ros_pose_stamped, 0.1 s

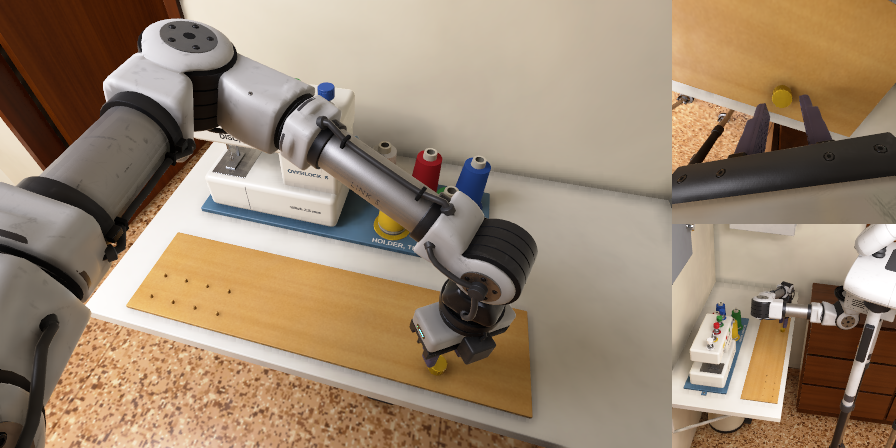R 599 -200 61, 0 0 -100, 79 -62 0, 36. Base. Camera 342 -194 588, 54 37 -76, 55 -83 -1
pose: {position: {x: 0.5992, y: -0.1998, z: 0.0607}, orientation: {x: -0.899, y: -0.438, z: 0.000, w: 0.002}}
gripper: {position: 0.0365}
base: {forward: 0.0000, left: 0.0000, turn_left: 0.000}

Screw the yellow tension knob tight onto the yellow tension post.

pose: {position: {x: 0.5978, y: -0.1994, z: 0.0537}, orientation: {x: -0.899, y: -0.438, z: 0.000, w: 0.002}}
base: {forward: -0.0001, left: -0.0001, turn_left: 0.000}
